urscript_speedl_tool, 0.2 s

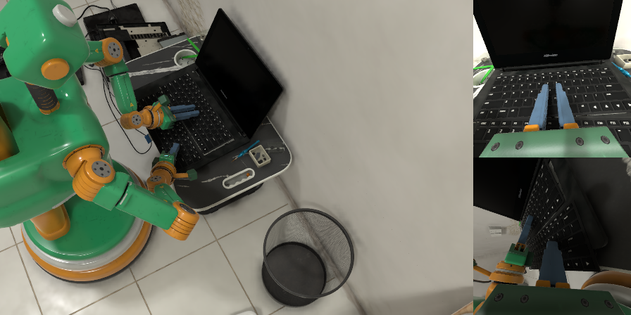R -110 1356 717, 14 55 82, -7 83 -55, 0. L -63 1356 854, 75 46 47, 53 -1 -85, 15. Camera 1649, 5 89 45, 100 -6 0

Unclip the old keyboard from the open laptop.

speedl(in_tool([0.001, -0.020, -0.013, 0.00, 0.00, 0.00]), a=5) # right
rq_move(255) # right
speedl(in_tool([0.007, 0.001, 0.008, 0.00, 0.00, 0.00]), a=5) # left
rq_move(232) # left
